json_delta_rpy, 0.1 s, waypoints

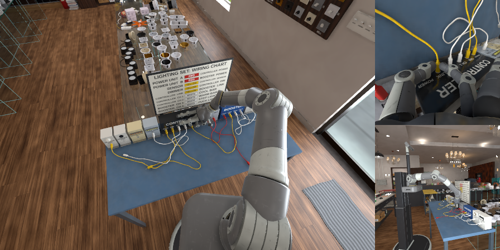R 681 183 52, -12 56 -82, -25 78 57, 6, tips 0 -15 175, 30 127 155, 0 14 177, -30 126 156. Base. Head 5 54. Camera 13 163 970, 58 5 -81, 9 -100 0

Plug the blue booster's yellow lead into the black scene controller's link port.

{"arm": {"position": {"x": -0.7, "y": 1.0, "z": -1.2}, "rotation": {"roll": 0.2, "pitch": -0.5, "yaw": -0.3}, "grip": 0.08, "thumb": {"thumb_x": 0.0, "thumb_y": -3.7, "thumb_z": 0.3}, "index": {"index_x": 0.0, "index_y": -0.9, "index_z": 0.7}, "middle": {"middle_x": 0.0, "middle_y": 3.8, "middle_z": 0.3}, "ring": {"ring_x": 0.0, "ring_y": -0.1, "ring_z": 0.1}}, "base": {"forward": -0.2, "left": 0.0, "turn_left": 0.0}, "head": {"pan": 0.4, "tilt": 0.0}}
